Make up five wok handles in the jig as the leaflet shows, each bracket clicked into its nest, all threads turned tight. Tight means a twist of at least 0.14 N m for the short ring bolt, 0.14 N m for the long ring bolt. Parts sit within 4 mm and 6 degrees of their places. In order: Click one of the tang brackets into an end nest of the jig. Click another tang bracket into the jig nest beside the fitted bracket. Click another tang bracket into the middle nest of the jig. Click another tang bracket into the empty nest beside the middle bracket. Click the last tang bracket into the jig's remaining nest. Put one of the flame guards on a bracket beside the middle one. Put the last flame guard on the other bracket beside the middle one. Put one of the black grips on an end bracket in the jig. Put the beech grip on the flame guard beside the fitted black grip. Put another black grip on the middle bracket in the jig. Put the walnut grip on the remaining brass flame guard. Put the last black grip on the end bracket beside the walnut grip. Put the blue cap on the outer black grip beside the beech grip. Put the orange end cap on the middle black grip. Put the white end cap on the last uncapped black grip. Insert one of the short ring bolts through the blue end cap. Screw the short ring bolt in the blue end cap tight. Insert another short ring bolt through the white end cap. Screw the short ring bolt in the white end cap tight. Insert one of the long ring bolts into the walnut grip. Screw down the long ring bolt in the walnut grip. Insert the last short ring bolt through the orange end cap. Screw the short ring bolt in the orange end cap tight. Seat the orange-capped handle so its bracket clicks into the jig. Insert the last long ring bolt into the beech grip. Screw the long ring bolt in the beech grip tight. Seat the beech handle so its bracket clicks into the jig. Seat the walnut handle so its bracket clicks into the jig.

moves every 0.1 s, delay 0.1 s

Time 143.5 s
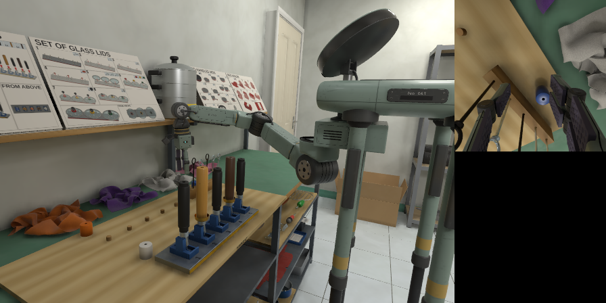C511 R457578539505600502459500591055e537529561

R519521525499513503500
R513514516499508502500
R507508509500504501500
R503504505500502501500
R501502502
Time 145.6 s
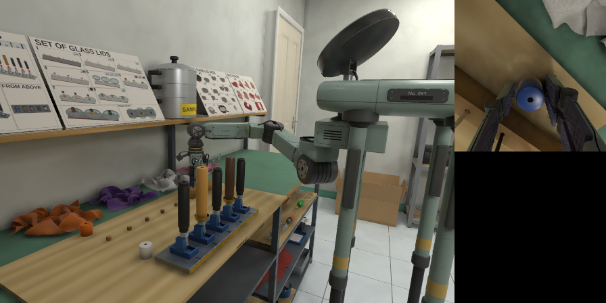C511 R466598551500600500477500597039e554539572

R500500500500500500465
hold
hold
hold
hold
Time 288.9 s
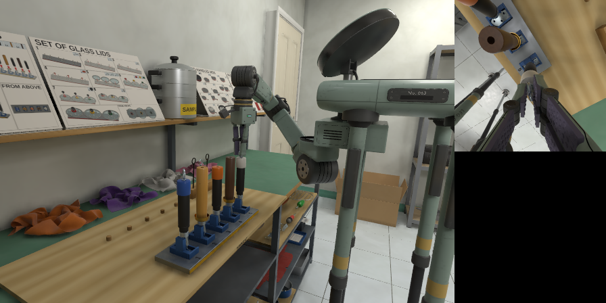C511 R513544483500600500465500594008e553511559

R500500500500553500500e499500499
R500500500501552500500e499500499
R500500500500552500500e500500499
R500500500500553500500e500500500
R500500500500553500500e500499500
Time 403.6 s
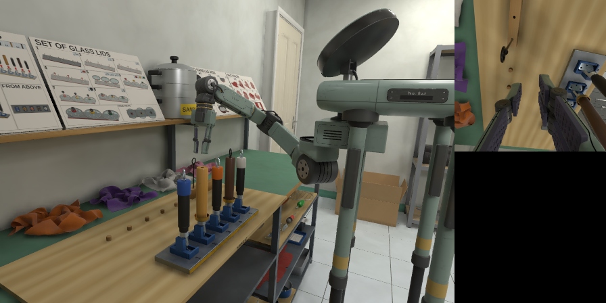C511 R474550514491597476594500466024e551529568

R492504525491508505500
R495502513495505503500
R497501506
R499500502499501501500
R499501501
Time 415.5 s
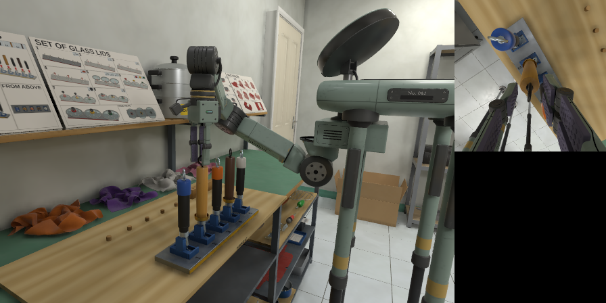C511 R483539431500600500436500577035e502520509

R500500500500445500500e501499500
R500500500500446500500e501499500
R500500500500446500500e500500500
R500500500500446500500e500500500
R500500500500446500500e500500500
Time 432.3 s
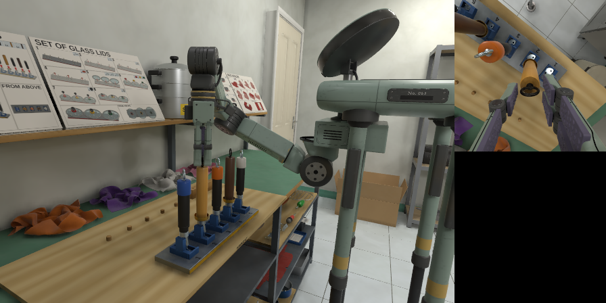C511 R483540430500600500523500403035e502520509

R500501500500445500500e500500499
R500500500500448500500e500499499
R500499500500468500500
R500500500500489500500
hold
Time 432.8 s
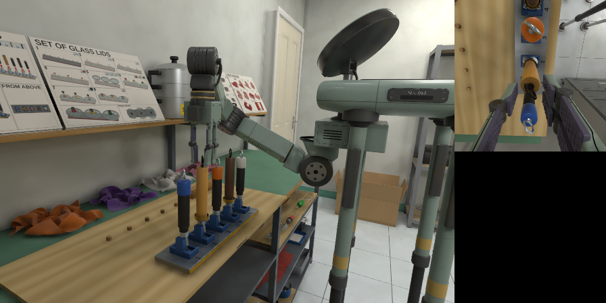C511 R483540430500600500591500458035e501521509

R500500500
R500500500500501500474
hold
hold
hold
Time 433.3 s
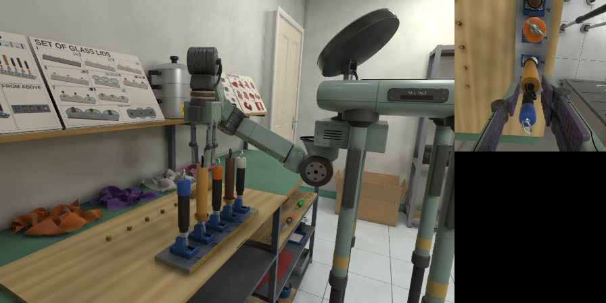C511 R483540430500600500591500458028e501521509

hold
hold
R500499500500500500497
hold
R500500500500503500500
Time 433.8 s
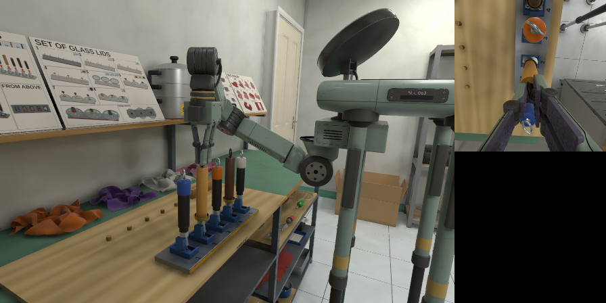C511 R483540431500600500590500457008e501521509

R500500500500521500503
R500500500501541500500
R500500500500549500500e513480506
R500500500500551500500
R500500501500551500500e509488504
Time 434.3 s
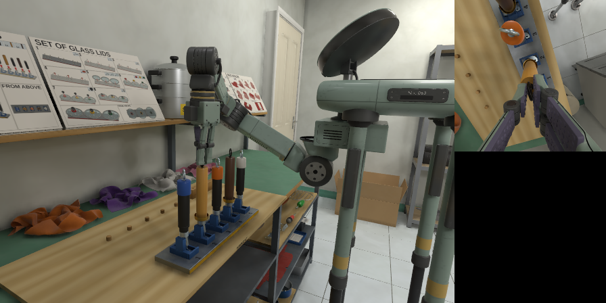C511 R483540430500600500558500418008e505515510

R500500500500551500500e505494502
R500500500500551500500e500500501
R500500500500551500500e502498501
R500500500500552500500e501499501
R500500500500552500500e498503500
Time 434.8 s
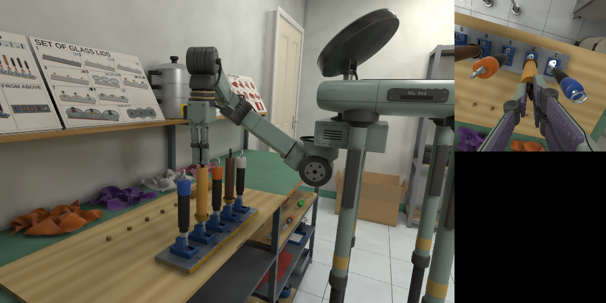C511 R483540431500600500466500406008e508511511

R500500500500551500500e499501500
R500500500500551500500e501499501
R500500500500551500500e500500500
R500500500500552500500e499502500
R500500500500552500500e498503500
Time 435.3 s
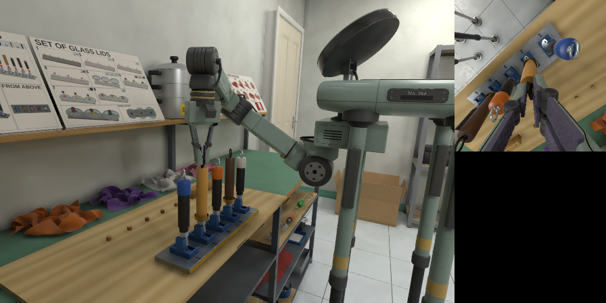C511 R483540431500600500403500475008e508511511

R500500499500552500500e501498500
R500500499500551500500e502497500
R500500500500552500500e500500500
R500500501500551500500e499502500
R500500500500550500500e498502499
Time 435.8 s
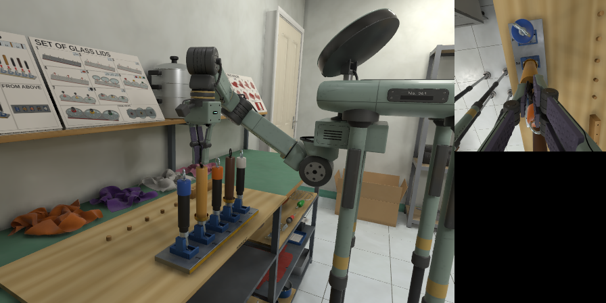C511 R483540430500600500426500568008e508511511

R500500500500551500500e500499500
R500501500500552500500e499501499
R500500500500552500500e503496500
R500500500500552500500e501498500
R500500500500552500500e498502499
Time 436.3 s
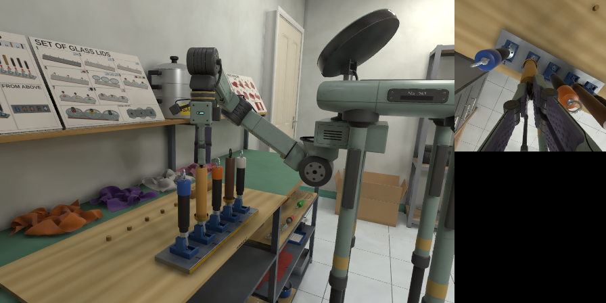C511 R483540430500600500514500599008e508511511

R500501500500551500500e499501499
R500500500500551500500e499502499
R500500500500552500500e502496500
R500500500500553499500
R500500500500548500500e510486502
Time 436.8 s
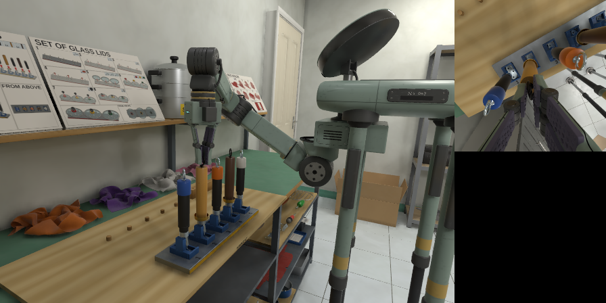C511 R483540430500600500590500544008e508511511

R500500500500529500500
R500500500500510500500
R500500500500502500500
hold
R500500500500499500527
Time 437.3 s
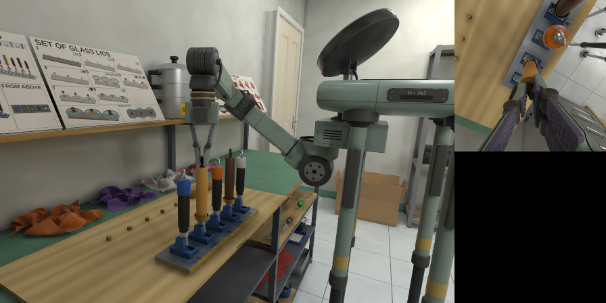C511 R483540430500600500600500499008e511507512

R500500500500492500500
R500500500500483500500
R500500500500473500500e491513498
R500500500500465500500
R500500500500456500500
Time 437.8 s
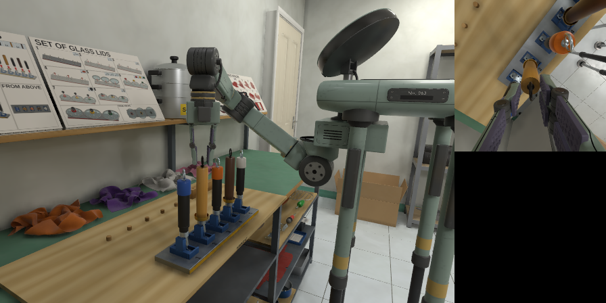C511 R483540430500600500597500523031e509510512

R500500500500449500500
R500500500500446500500e485521493
R500500500500446500500
R500501500500446500500e494509496
R500500500500445500500e500501499
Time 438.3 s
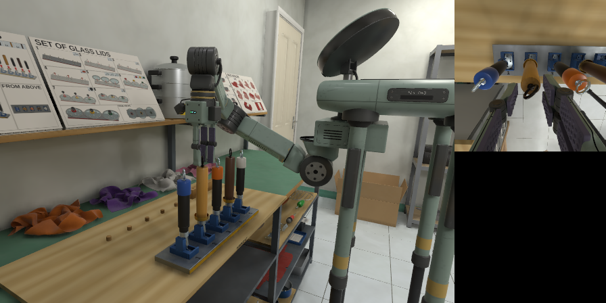C511 R483540430500600500528500596035e501521509

R500500500500446500500e501499499
R500500500500446500500e500500500
R500500500500445500500e500500500
R500500500500444500500e500500500
R500500500500445500500e500500500
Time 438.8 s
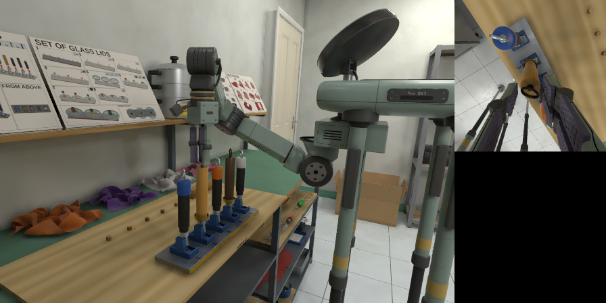C511 R483540431500600500439500580035e501520509

R500500500500445500500e501499502
R500500500500445500500e500500501
R500500500500445500500e500501500
R500500500500445500500e501500502
R500500500500446500500e500500501
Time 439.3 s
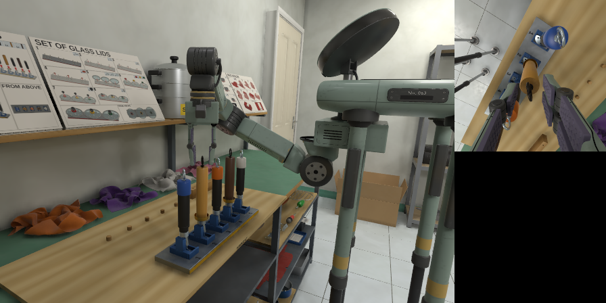C511 R483540431500600500401500487035e501520508

R500500500500445500500e500500500
R500500500500444500500e500501500
R500500500500445500500e500500500
R500500500500446500500e500500500
R500500500500445500500e500500500
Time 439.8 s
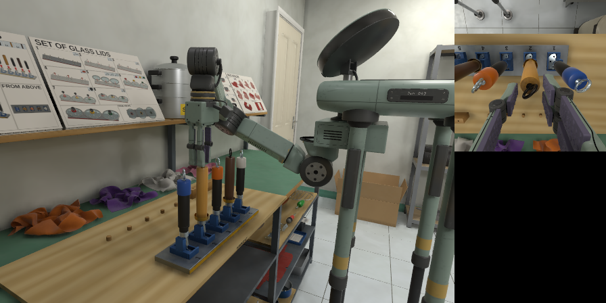C511 R483540431500600500460500408035e501520509

R500500500500444500500e500500500
R500500500500445500500e500499500
R500500500500446500500e500499500
R500500500500445500500e500500500
R500500500500448500500e500500500
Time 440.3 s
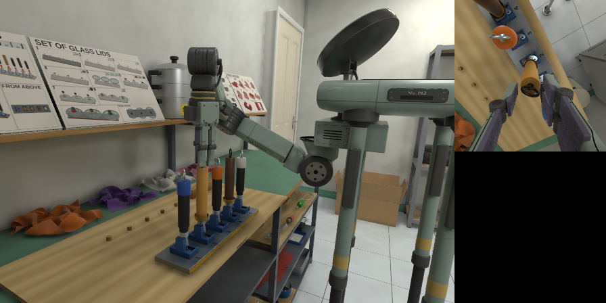C511 R483540431500600500559500420035e501520509

R500500500500469500500
hold
R500500500500498500500
hold
hold
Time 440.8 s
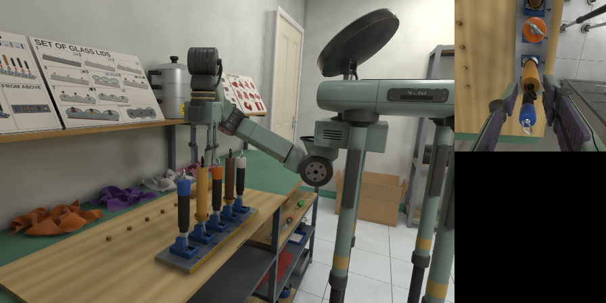C511 R483540431500600500591500458035e501521509

R500500500500501500474
hold
hold
hold
hold
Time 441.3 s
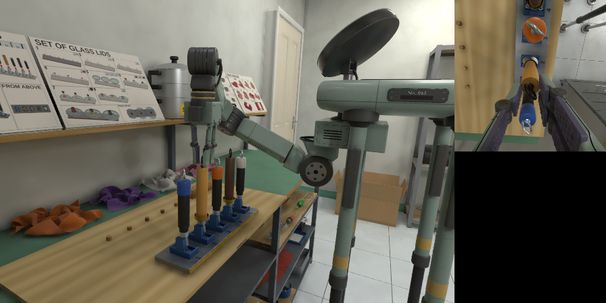C511 R483540431500600500591500458016e501521509

hold
hold
hold
R500500500500503500500
R500500500500521500500
R500500500500541500500
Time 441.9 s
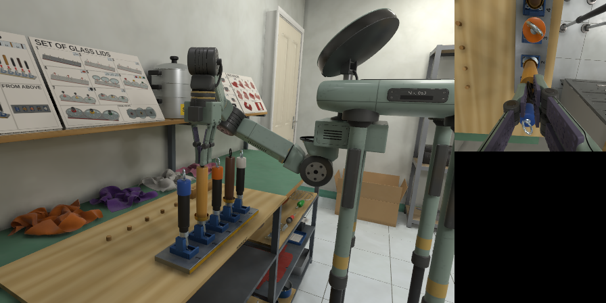C511 R483540431500600500590500456008e501521509

R500500500500550500500e513480506
R500500500500552500500
R500500500500551500500
R500500500500550500500e505493502
R500500500499551500500e499501501
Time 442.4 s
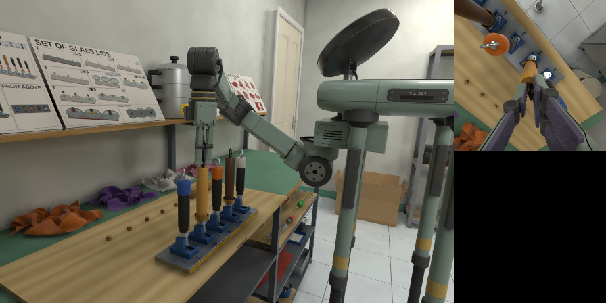C511 R483540430500600501522501402008e508511511

R500500500499552500500e501500501
R500500500500552500500e500501500
R500500500500551500500e500500500
R500500500500551500500e500500500
R500500500500551500500e499501500
